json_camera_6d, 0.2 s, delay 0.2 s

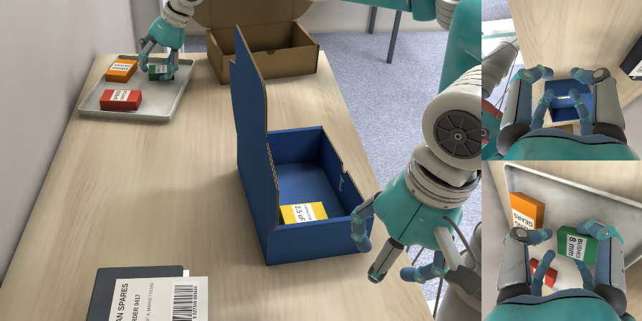R -207 -220 1175, -45 73 52, 70 65 -30, 50, tips 0 -27 121, 37 0 123, 0 37 123, -24 0 120. L 163 108 552, -13 67 73, -60 53 -60, 38, tips 0 26 123, 25 0 123, 0 -26 123, -26 0 123. Base. Camera 573, 0 -79 -61
{"right": {"position": [-0.207, -0.220, 1.175], "rotation": [0.556, -0.226, 0.800, 0.699, 0.648, -0.303], "gripper": 0.050, "thumb": [0.000, -0.027, 0.121], "index": [0.037, 0.000, 0.123], "middle": [0.000, 0.037, 0.123], "ring": [-0.024, 0.000, 0.120]}, "left": {"position": [0.163, 0.108, 0.552], "rotation": [0.786, 0.517, -0.339, -0.604, 0.528, -0.596], "gripper": 0.038, "thumb": [0.000, 0.026, 0.123], "index": [0.025, 0.000, 0.123], "middle": [0.000, -0.026, 0.123], "ring": [-0.026, 0.000, 0.123]}, "base": [0.000, 0.000, 0.000]}

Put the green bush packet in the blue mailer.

{"right": {"position": [-0.202, -0.281, 1.123], "rotation": [0.556, -0.226, 0.800, 0.699, 0.648, -0.303], "gripper": 0.035, "thumb": [0.000, -0.026, 0.121], "index": [0.023, 0.000, 0.120], "middle": [0.000, 0.022, 0.119], "ring": [-0.023, 0.000, 0.119]}, "left": {"position": [0.163, 0.108, 0.552], "rotation": [0.786, 0.517, -0.338, -0.604, 0.528, -0.596], "gripper": 0.038, "thumb": [0.000, 0.026, 0.123], "index": [0.026, 0.000, 0.123], "middle": [0.000, -0.026, 0.123], "ring": [-0.026, 0.000, 0.123]}, "base": [0.000, 0.000, 0.000]}
